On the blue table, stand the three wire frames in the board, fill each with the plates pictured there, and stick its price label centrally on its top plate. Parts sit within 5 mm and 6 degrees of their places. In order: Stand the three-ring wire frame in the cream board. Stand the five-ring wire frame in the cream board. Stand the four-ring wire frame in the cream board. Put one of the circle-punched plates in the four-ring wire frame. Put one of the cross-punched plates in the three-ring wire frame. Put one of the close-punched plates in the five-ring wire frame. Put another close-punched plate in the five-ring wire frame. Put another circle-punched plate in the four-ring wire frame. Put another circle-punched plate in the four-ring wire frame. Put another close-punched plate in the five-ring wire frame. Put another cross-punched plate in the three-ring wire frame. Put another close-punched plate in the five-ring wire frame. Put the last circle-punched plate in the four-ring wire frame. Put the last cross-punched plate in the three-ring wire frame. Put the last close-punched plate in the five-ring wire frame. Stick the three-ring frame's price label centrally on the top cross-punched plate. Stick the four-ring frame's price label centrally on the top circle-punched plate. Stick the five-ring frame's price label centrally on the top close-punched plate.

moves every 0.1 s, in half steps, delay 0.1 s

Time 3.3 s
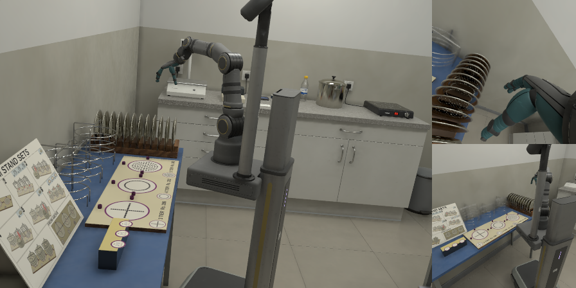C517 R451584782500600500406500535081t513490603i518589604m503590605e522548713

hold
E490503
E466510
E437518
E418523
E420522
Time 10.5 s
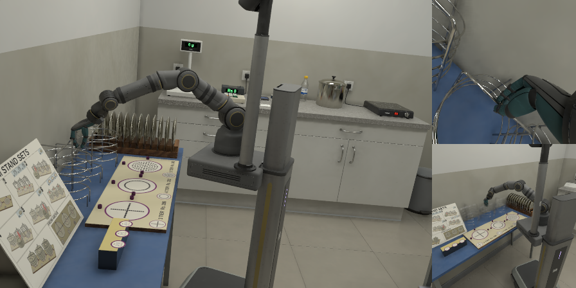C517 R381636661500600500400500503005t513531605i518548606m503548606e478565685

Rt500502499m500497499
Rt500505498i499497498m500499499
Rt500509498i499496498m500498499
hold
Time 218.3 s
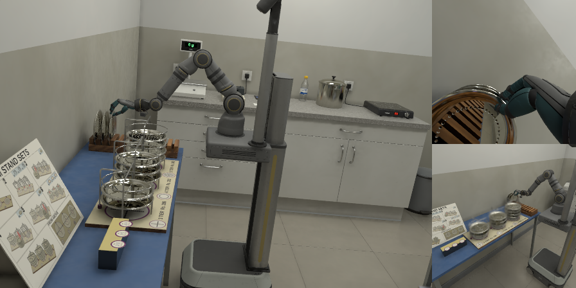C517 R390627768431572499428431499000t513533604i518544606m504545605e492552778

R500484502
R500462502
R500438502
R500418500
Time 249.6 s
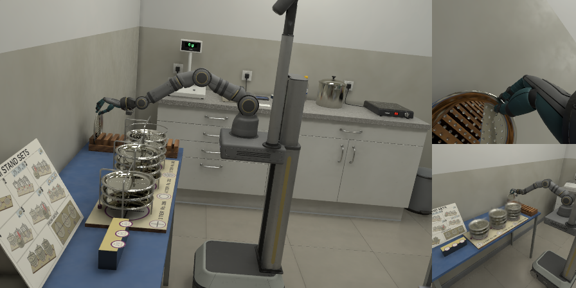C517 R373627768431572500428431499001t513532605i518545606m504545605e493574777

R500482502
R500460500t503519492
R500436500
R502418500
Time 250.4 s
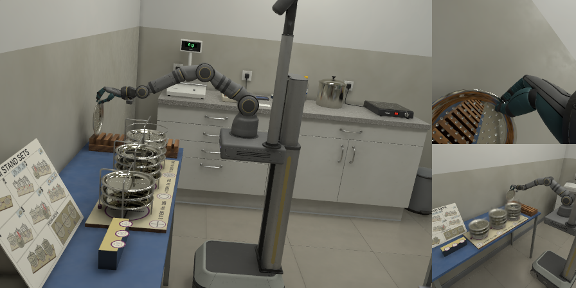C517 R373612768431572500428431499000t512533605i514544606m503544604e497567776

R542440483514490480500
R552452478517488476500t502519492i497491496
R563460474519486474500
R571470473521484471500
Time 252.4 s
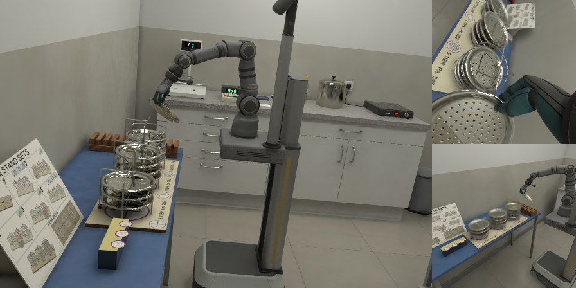C517 R451603737481592535445519419000t513533605i517544606m503545605e542537774

R650536438540418481500
R648538442541414485500
R643540447541410487500
R637540451541406491500
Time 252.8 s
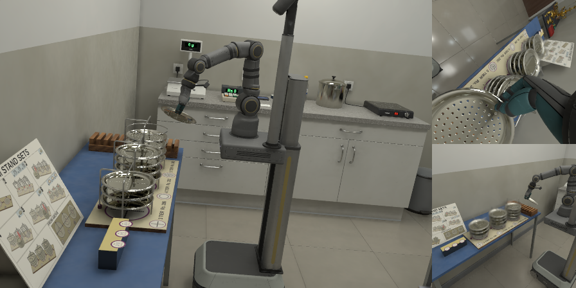C517 R475609727472585544486542410000t513533605i517545606m503544605e550536774

R630540456540402495500
R618536462538400497500
R607534469534400500500
R592530475533402504500
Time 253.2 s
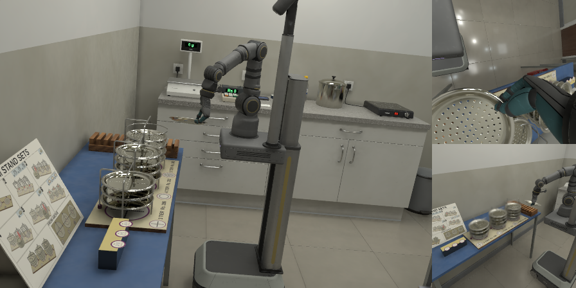C517 R496615719451576542532561428000t513533605i517545606m503544605e554536774

R576526479529406507500
R558520481527410509500
R542516483523418509500t502519491i500487494
R527514487521426510500
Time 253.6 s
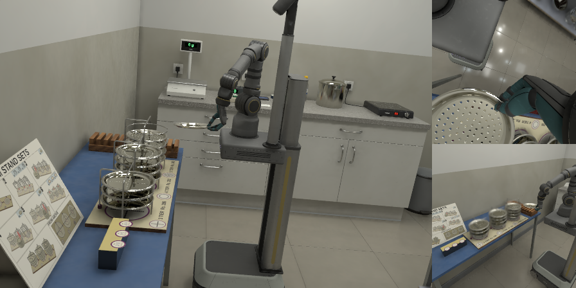C517 R509619714430568523559572465000t513533605i517545606m503544605e556536774

R511510489517438510500
R497506490513450510500t502520492i497489495
R485502494507464509500
R481500496503478508500
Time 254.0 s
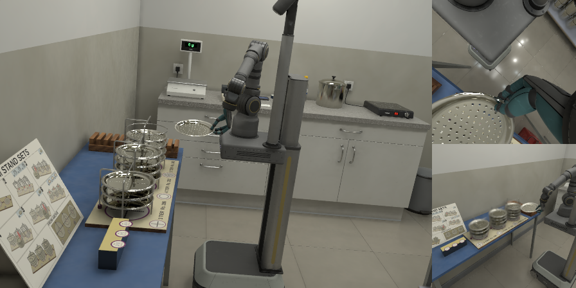C517 R512621711422563502562578497000t513532605i520543605m503545605e556536774

R486498500500488504500
hold
hold
hold
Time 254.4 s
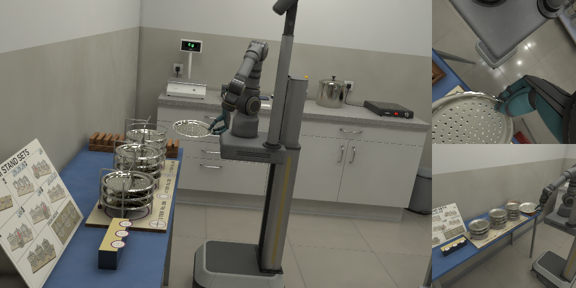C517 R510621710420560494560580504000t513532605i519543605m503545605e556536774

hold
hold
hold
R496498502
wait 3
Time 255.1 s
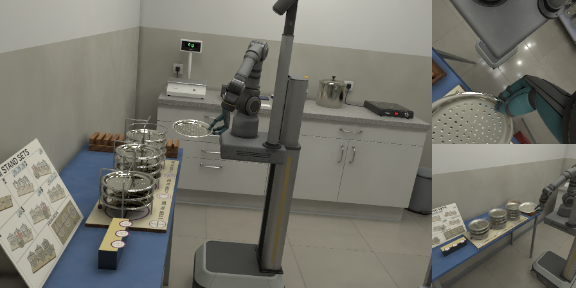C517 R509621710420560494560580504000t513533605i519543605m503546605e556536774

hold
R498500504492500499500
R498500504482502498500m501495497
R498500504473502495500
R495500505471502495500
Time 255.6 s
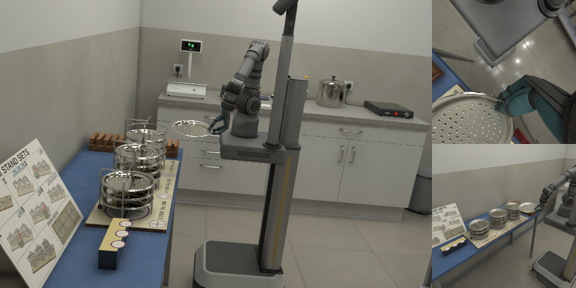C517 R509621711421560492561580500000t513533605i519543605m503546605e558536775

R474500503
R446500502488500497500
R407500501
R377500501498500500500
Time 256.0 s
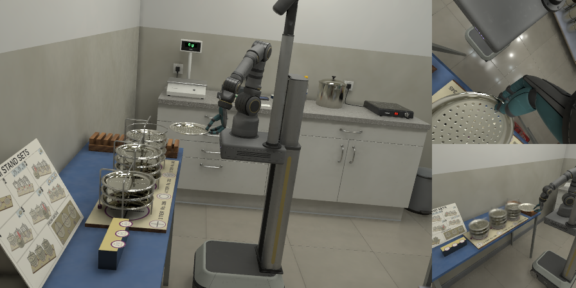C517 R505621710422561485562578491000t513533605i519543605m504546605e560536778

R357498501
R351498502
R357498501t503520492
R369500502
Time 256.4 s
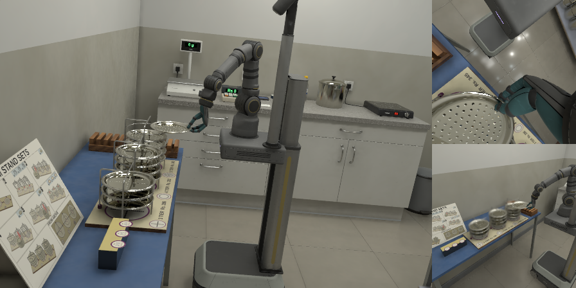C517 R483621710422561485563577491000t513533605i519543605m504546605e549536772

R391500501
R412502502
R436506502
R454512501
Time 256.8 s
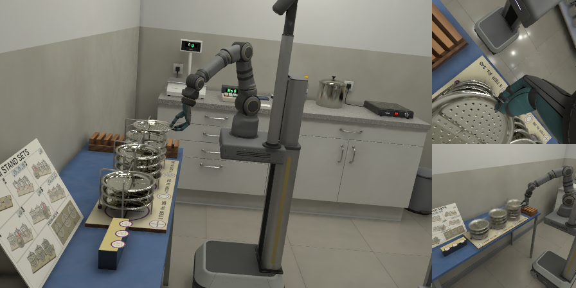C517 R466621710422561485563577491000t513533605i519543606m504546605e537539767

R470516502
R482518502t503515494i498491496m500496498
R492516503500500500500t501505498i499497499m500499499
R496510502t500499500i500501500m500501500
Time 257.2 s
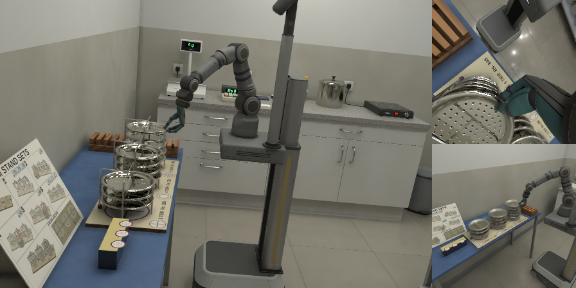C517 R461624710422561485562578491000t513533605i519544606m504546605e532540765

Rt500499500m500502500
Rt500499500i500502500m500502500
Rt500498500i500502500m500503500
Rt500495499i500507499m500506500
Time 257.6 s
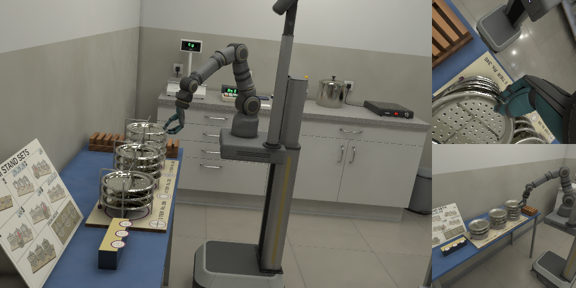C517 R460625710422561485562578491004t513530605i519546606m504548604e531541765

Rt500495499i500507499
Rt500496500i499506500m500503501
Rt500498500
R506496501i499501500
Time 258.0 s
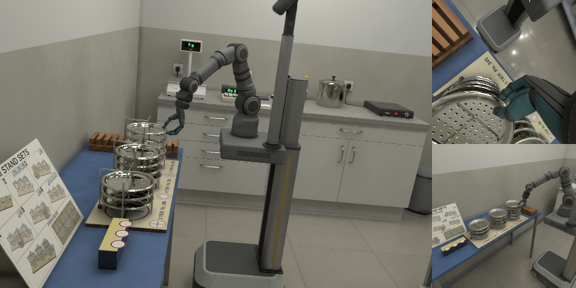C517 R460625710422561485562578491015t513525604i518553605m504553605e531541765

R516490502
R538480501
R561470503
R579464503
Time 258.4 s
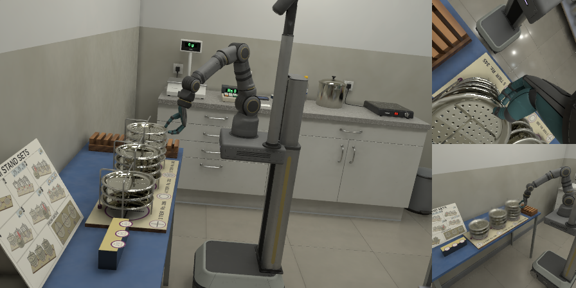C517 R464623710422561485562578491015t513525604i518553605m504553605e533540766

R589462503
R575468503
R549480502
hold
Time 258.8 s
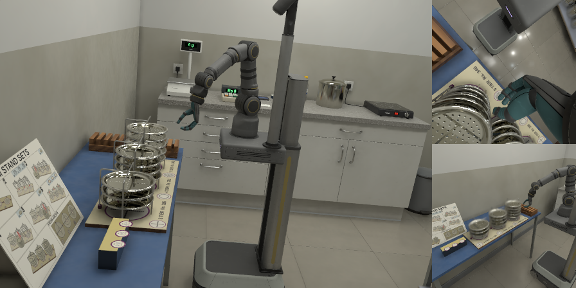C517 R477618710422561485562578491015t513525604i518553605m504553605e544537770

hold
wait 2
Ri500501501m500500499
Rt499492502i499510503m500494495
Rt500479502i498523502m501485480
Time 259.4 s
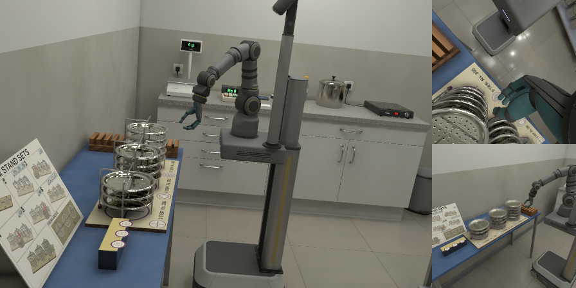C517 R479617710422561485562578491016t513525604i518555606m504552605e546536771

Rt500470499i496530498m501486468
Rt501472497i496524496m502493468
Rm501497480
hold
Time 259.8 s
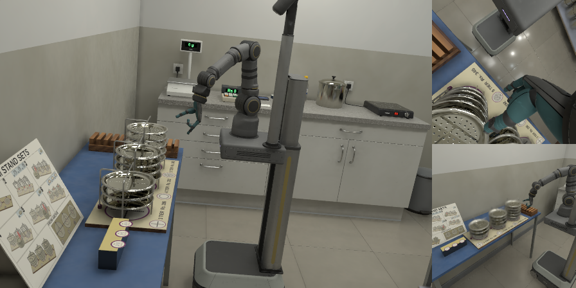C517 R479617710422561485562578491055t513494605i514586605m505537569e546536771

Rm500499495
hold
R500500502498506498500t500509501i500495501m500501498
R500502500492516497500t500512501i500489501
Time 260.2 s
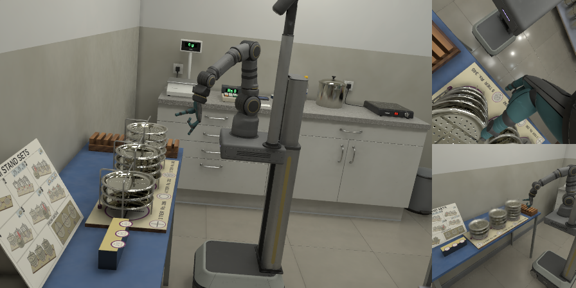C517 R479617710422561485562578491060t513490603i513588604m505536563e546536771

R502504498485532494500t500513501i500488501
R503508496481544492500t500512500i500488500
R503512494476556489500t500512500i500488500
R505514491472564487500t500512500i500488500
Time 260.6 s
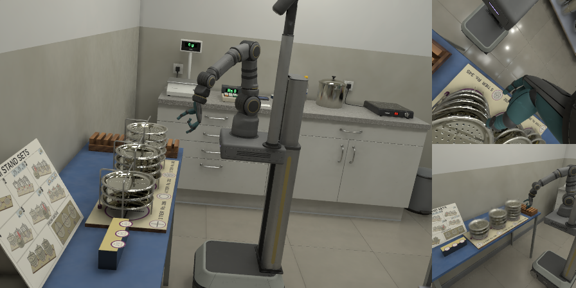C517 R479618710422563494562574474036t513506605i513573605m505537562e546536771

R505516489468572484500t500512500i500488500
R505516487466576482500t500509500i500488500
R504518485463580480500t500508500i500495500
R502520486463584478500t500503500i500495500
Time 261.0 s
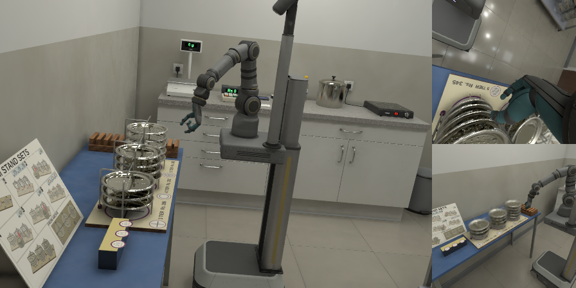C517 R480621709429570512551562440016t513519605i513558606m505537562e544537770

R502520486461586476500t500504500
R502520486460588472500t500502499i500496499
R502522486460590471500t500509498i501491498m500500498
R502522486460592469500t500501500i500498500m499500500
